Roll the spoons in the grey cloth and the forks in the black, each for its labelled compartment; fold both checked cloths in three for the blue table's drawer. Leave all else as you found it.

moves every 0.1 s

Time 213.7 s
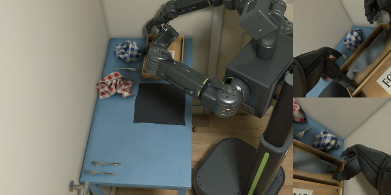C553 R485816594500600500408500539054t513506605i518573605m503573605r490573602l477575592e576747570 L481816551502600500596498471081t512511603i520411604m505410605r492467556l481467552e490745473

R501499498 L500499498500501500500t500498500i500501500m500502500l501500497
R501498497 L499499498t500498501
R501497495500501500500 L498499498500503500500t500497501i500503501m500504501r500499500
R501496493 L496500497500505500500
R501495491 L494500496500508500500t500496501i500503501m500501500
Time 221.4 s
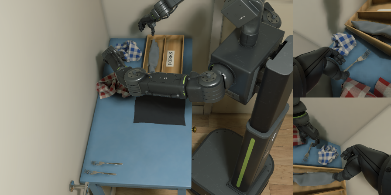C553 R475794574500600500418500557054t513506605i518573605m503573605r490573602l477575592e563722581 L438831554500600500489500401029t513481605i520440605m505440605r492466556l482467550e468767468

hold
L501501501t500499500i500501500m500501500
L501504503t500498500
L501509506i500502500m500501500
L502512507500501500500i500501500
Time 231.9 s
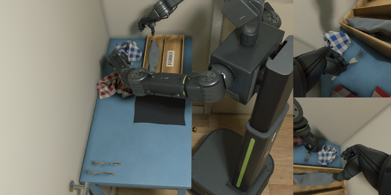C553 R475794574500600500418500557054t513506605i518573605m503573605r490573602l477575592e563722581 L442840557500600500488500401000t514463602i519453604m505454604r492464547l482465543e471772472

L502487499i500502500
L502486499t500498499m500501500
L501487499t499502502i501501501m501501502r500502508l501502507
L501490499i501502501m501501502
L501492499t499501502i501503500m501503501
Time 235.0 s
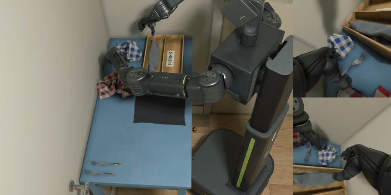C553 R475794574500600500418500557054t513506605i518573605m503573605r490573602l477575592e563722581 L442835557500600500488500401041t513497600i513424601m505463562r492466555l482467550e470770471

L500502500t500496493i500503494m500500501
L500502500i500503493m500500501
L500502500i500503494
Lt500497496i500504496r501500500
L500501499t500496497i500504498
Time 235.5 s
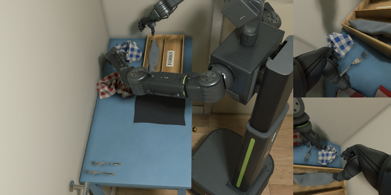C553 R475794574500600500418500557054t513506605i518573605m503573605r490573602l477575592e563722581 L441837557500600500488500401033t513493593i513430592m505463563r491466556l483467550e470771472

L500501499t500495498i500504499
L500501499t500495499i500505500
L500501500t501495500i501505500
L500501499t501495500i501505500
Li501505500
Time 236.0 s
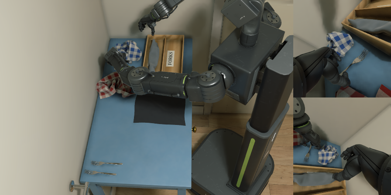C553 R475794574500600500418500557054t513506605i518573605m503573605r490573602l477575592e563722581 L440838557500600500488500401022t514485591i514437592m505463563r492466556l483467550e471771473

L501500499
Lt500498500i500503500
Li500504500
Lt500498500i500503500
Lt500496500
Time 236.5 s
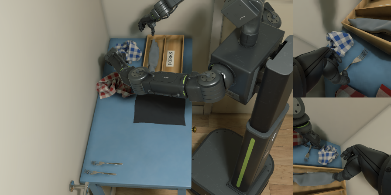C553 R475794574500600500418500557054t513506605i518573605m503573605r490573602l477575592e563722581 L440838557500600500488500401016t514482591i514443592m505463563r492466556l483467550e471772473

Lt500498500
Lt500498499i500504499m500500499r500500499l500500499
Lt500498500i500501500r499500500l499500500
Lt500499499i500502499
Lt501499500i500498500
Lt500499500
Ll501500500
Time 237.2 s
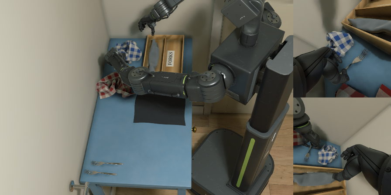C553 R475794574500600500418500557054t513506605i518573605m503573605r490573602l477575592e563722581 L440838557500600500488500401011t514478590i515444591m505464562r491466555l482467550e471772473

L502501499
L502503499
L502506499
L501510499
L501512499
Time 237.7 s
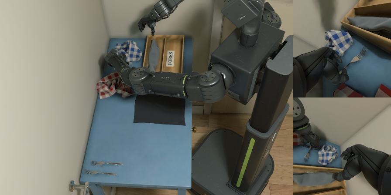C553 R475794574500600500418500557054t513506605i518573605m503573605r490573602l477575592e563722581 L440841557500600500488500401011t514477591i515443591m505464562r491466556l482467550e472773474

L501513499
L502511499
L502509499
L502505499
L501502499
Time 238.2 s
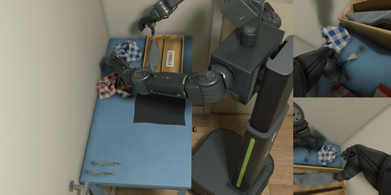C553 R475794574500600500418500557054t513506605i518573605m503573605r490573602l477575592e563722581 L440845557500600500488500401011t514477591i515443591m505464562r491466556l482467550e474776477

hold
hold
hold
Lt500496500i500503501
Lt500495500i500504501
hold
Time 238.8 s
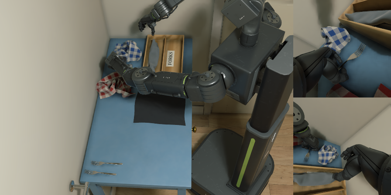C553 R476794574500600500418500557054t513506605i518573605m503573605r490573602l477575592e563722581 L440845557500600500488500401008t514475590i515445591m505464562r491466556l482467550e475776477

Li500505500m500500501
Li500505500
hold
Lt500499500i500504501
Lt500498500i500504501
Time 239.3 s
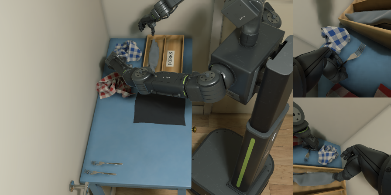C553 R476794574500600500418500557054t513506605i518573605m503573605r490573602l477575592e563722581 L440845557500600500488500401002t514472590i515451591m505464563r491466556l482467550e475776477

Lt500497500i500504501
Lt500496500i500504500
Lt500499500
Lt501499499i501502499m500500499r500500499
Lt501497498i501503498m500500497r500500497l500500498
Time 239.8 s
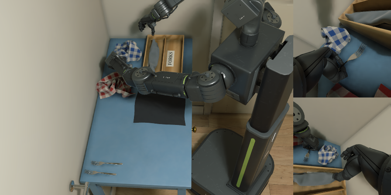C553 R476794574500600500418500557054t513506605i518573605m503573605r490573602l477575592e563722581 L440845557500600500488500401000t514470590i516454591m505464562r491466555l482467550e475776477

hold
Lt500496498i500504498m500500497l501500498
Li500504499m500500497r500500498l501500498
Lr500500498
Lm500500497r500500498l500500498
hold
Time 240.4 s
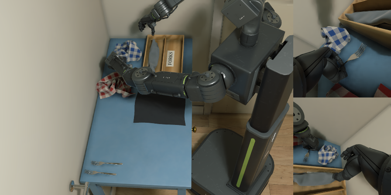C553 R476794574500600500418500557054t513506605i518573605m503573605r490573602l477575592e563722581 L440845557500600500488500401000t514470590i516455591m505464557r491466551l482467546e475776477

Lm500500498r500499498l500500498
hold
L502499499
L502497499m500499499r500499499l500499499
L502494499
L502491499
L502487498
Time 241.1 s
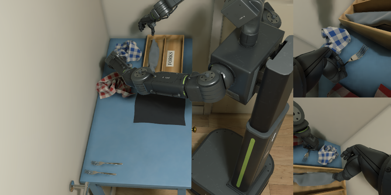C553 R475794574500600500418500557054t513506605i518573605m503573605r490573602l477575592e563722581 L440844557500600500488500401000t514469590i516456591m505463554r492465549l482466544e474775476

L501486498
L501485498
L502485499
L501485499
L502486499
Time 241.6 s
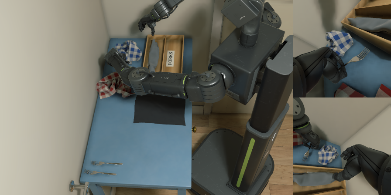C553 R475794574500600500418500557054t513506605i518573605m503573605r490573602l477575592e563722581 L440838557500600500488500401000t514469590i516456591m505463554r492465549l482466544e471772473

L502489499
L502491499
hold
hold
hold
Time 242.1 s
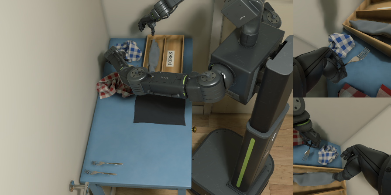C553 R475794574500600500418500557054t513506605i518573605m503573605r490573602l477575592e563722581 L440835557500600500488500401000t514469590i516456591m505463554r492465549l482466544e470771472

L502493499
L503487499
L504478499e494485496
L506474499
L507473499
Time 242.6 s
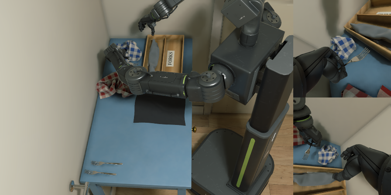C553 R475794574500600500418500557054t513506605i518573605m503573605r490573602l477575592e563722581 L441830557500600500488500401000t514469590i516456591m505463554r492465549l482466544e468766470

L509477498
L509484498500499500500
L511490497500498500500
L513495497500496499500
L515496495500494499500
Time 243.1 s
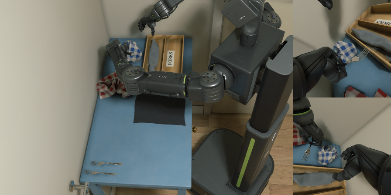C553 R475794574500600500418500557054t513506605i518573605m503573605r490573602l477575592e563722581 L444823556500600500490500401000t514469590i516456591m505463554r492465549l482466544e466762466

L518496494500492499500
L521497492500490498500
L524497492500488498500
L525497491500486497500e496481489
L527497490500485498500
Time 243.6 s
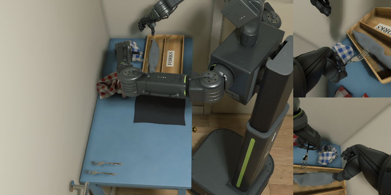C553 R475794574500600500418500557054t513506605i518573605m503573605r490573602l477575592e563722581 L453822554502600500505500400000t514469590i516456591m505463554r492465549l482466544e464756460

L528497489500484497500
L531498488500483497500
L531498488499481496500
L532498487499480496500
L533498487500479496500
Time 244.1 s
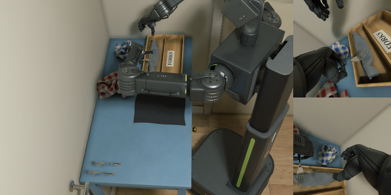C553 R475794574500600500418500557054t513506605i518573605m503573605r490573602l477575592e563722581 L465822549506600501530499405000t514469590i516456591m505463554r492465549l482466544e462751456

L533498487500479497500e499503495
L533498487500478497500t501497499i501504498r500499499l500499500
L533498487500478497500
L533498487500478496500
L533499487500478496500
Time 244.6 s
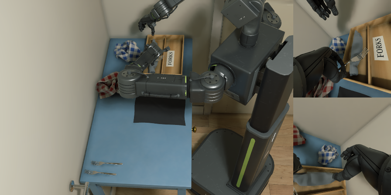C553 R475794574500600500418500557054t513506605i518573605m503573605r490573602l477575592e563722581 L478821543510599504558497419000t515469590i516457591m505463554r492464548l482465544e462753455

L532498487500479496500
L531499487500479497500e503506513
L529498487500480497500e504499517
L529499488499481497500e504494520
L527499488499482497500e505491522
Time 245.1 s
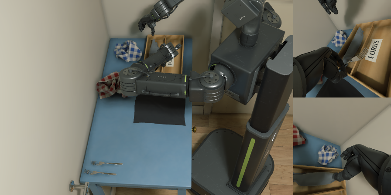C553 R475794574500600500418500557054t513506605i518573605m503573605r490573602l477575592e563722581 L491821538513599508580494440000t515468590i516457591m505463554r492464548l482465544e463755460

L525499489499483498500e506489524
L523499490499485498500e507484525
Re499502500 L521499491499486498500e508482525
L519499492499488498500e509480524
L516499493500490498500e510480522
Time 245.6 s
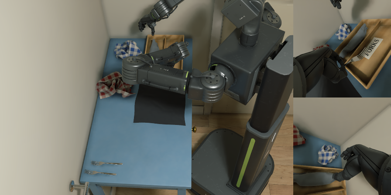C553 R475794574500600500418500557054t513506605i518573605m503573605r490573602l477575592e563722581 L501820534515598510591491459000t515468590i516457591m505463554r492464548l482465544e466749470

L513499495500492499500e509482519
L509500496500494499500e507484514
L507500497499496499500e506489511
Le504494506
L502499498500499500500
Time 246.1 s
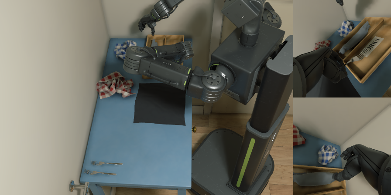C553 R476794574500600500418500557054t513506605i518573605m503573605r490573602l477575592e563722581 L504821533515598511594489467000t515468590i516457591m505463554r492464548l482465544e469742475

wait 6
L500500500
hold
hold
hold
B500500501
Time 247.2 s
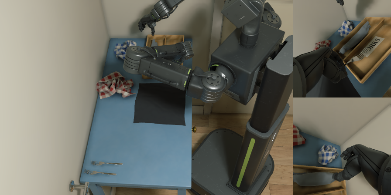C553 R475794574500600500418500557054t513506605i518573605m503573605r490573602l477575592e563723581 L504821533515598512594490467000t515468590i516457591m505463554r492464548l482465544e469742475

B496503510
B489509527
B482514545
B477518558
B474519563
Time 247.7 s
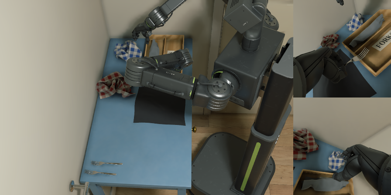C553 R467794554500600500412500548054t513506605i518573605m503573605r490573602l477575592e553722570 L500821516514598513597490478000t515468590i516457591m505463554r492464548l482465544e471742454

B475518560
B480515549
B487510532
hold
hold
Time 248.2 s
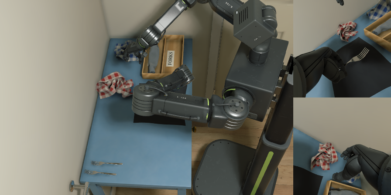C553 R459793524500600501406500534054t513506605i518573605m503573605r490573602l477575592e542723554 L497820491511598516599490492000t515468590i516457591m505463554r492464548l482465544e478743427

hold
hold
hold
hold
hold
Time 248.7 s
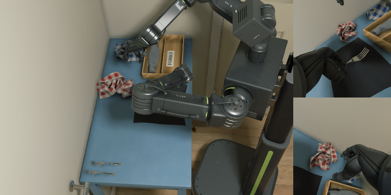C553 R459794525500600500406500534054t513506605i518573605m503573605r490573602l477575592e542722554 L497821492511598515599490492000t515468590i516457591m505463554r492464548l482465544e478742428

hold
R502500505 L501504500e501501503
R503499509 L501508499e501498505
R505499517 L501516499e502497510
R506499524 L501522499e503498514
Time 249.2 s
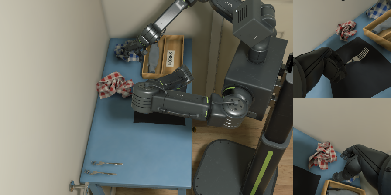C553 R459794528500600500406500534054t513506605i518573605m503573605r490573602l477575592e543723556 L497823492512598515599490492000t515468590i516457591m505463554r492464548l482465544e478742429

R508500531 L502527499e503506515
R508500533 L501529499500499500500
R509500532 L502528499
R508499528 L501525499
R508499524 L501520499t501496500
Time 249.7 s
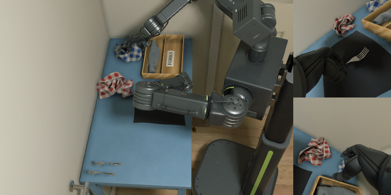C553 R462794541500600500406500534054t513506605i518573605m503573605r490573602l477575592e549723563 L497835492512598515599489493000t515468590i516457591m505463554r492464548l482465544e479747434

R508499520 L501516499
R509499518 L501514499
R509499517e511507511 L501512499
R509500515e510510511 L500511499i501505497
R508500514e510511511 L501510499
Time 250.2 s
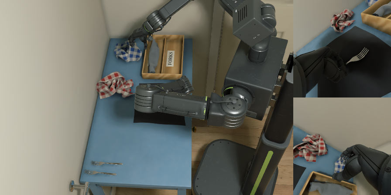C553 R465794549500600500406500534054t513506605i518573605m503573605r490573602l477575592e554725568 L497841492512598515599489493000t515467591i517456592m505463554r492464548l482465544e479753435

R507499510 L500507499
R505499507 L501505499
hold
hold
hold
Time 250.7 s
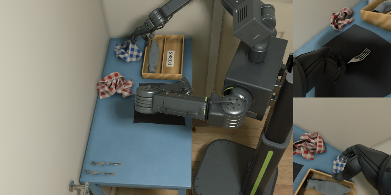C553 R467794552500600500406500534054t513506605i518573605m503573605r490573602l477575592e557727570 L497843492511598515599490493000t515468591i517457592m505463554r492464548l482465544e479754435

hold
hold
hold
R501499498
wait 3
Lt501498499i500504497
Lt500499499i500501499
Lt500501500i500499500
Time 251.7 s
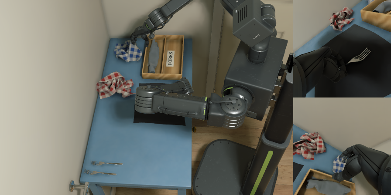C553 R467794552500600500406500534054t513506605i518573605m503573605r490573602l477575592e557727570 L497843492511598515599490493000t515468591i517457592m505463554r492464548l482465544e479754435

Lt500502500i500498500
Lt500503500i500498500
Li500498500
Lt500501500
Lt500499500i499497500m500501503r500502502l500501502
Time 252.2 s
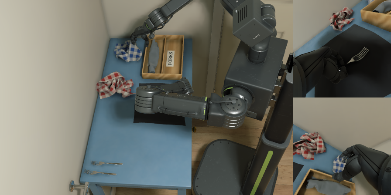C553 R467794552500600500406500534054t513506605i518573605m503573605r490573602l477575592e557727570 L497843492511598515599490493000t515470591i517454592m505463554r492464548l482465544e479754435

Lt500501500i499496500m500500505r500501503
Li498496500m500501506r500502505l501502503
Lm500500505l501501503
Lr500501504
Lt499502500i499498500r500500502
Lm500500501r500500502l500500501
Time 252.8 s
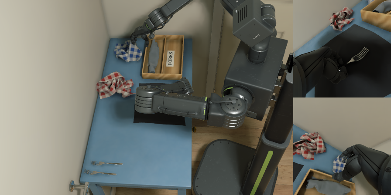C553 R467794552500600500406500534054t513506605i518573605m503573605r490573602l477575592e557727570 L497843492511598515599490493003t515472591i515449592m505463562r492466554l482467548e479754435

Ll500500502
Lt500501500
Lt500502500i500498500
Lt500503500
Lt500502500
hold
Lt500502500i499498500
Li499497500
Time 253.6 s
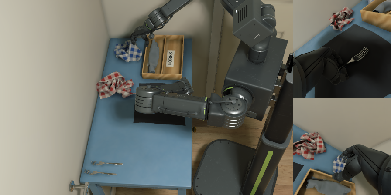C553 R467794552500600500406500534054t513506605i518573605m503573605r490573602l477575592e557727570 L497843492511598515599490493009t514476591i514445592m505464562r492466555l482467550e479754435

Lt500502500
hold
L500499499t500501500
L500494499e500493501
L500489499t500501500
L501481500
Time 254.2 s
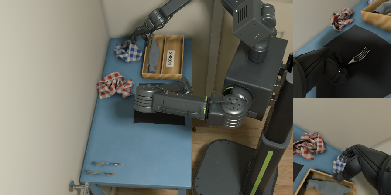C553 R467794552500600500406500534054t513506605i518573605m503573605r490573602l477575592e557726570 L497842492511598515599489493012t514478591i514443592m505464562r492466555l482467550e479753435

L501477500t500501500
L501477500
L500481499
L501487499
L501494499499500500500
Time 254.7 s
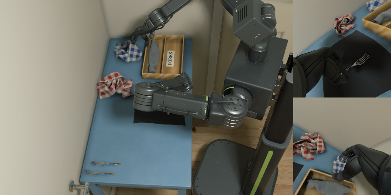C553 R467794552500600500406500534054t513506605i518573605m503573605r490573602l477575592e557726570 L497834492511598515599490493012t514478590i514443592m505464562r492466555l482467550e479747433

hold
hold
hold
L497498496500502500500e500495497
L494496493499504501500
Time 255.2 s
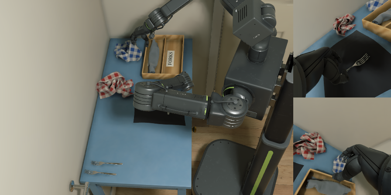C553 R467794552500600500406500534054t513506605i518573605m503573605r490573602l477575592e557726570 L497833492511598514599489493012t514478590i514443592m505464562r492466555l482467550e479747433

L488493486498508502500
L482491480497512502500
L476489474496516503500e496479465
L472487469496518503500e496479453
L468486466495521504500e498487443
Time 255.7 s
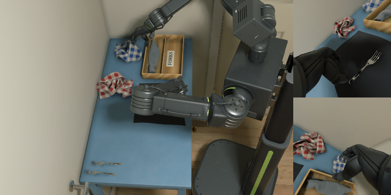C553 R467794552500600500406500534054t513506605i518573605m503573605r490573602l477575592e557727570 L489830484510599508597492476012t514478590i514443592m505464562r492466555l482467550e477739422

L467486463495522504500e501497432
L465488462495523504500e505502426
L465489462496523504500t500499500e510504427
L466491463496523503500e515508432
L469494464497522503500e518510439
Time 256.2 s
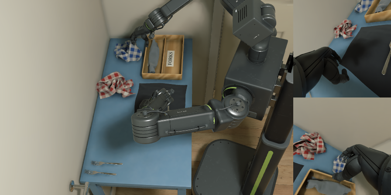C553 R467794552500600500406500534054t513506605i518573605m503573605r490573602l477575592e557726570 L474825468506600499584494446012t514478591i514443592m505464562r492466555l482467550e480739393

L471496466498521503500e520513445
L472498467499520503500e520511454
L473499466499521503500e521510458
L473501465499522503500e521511463
L473501464499523503500e520509468
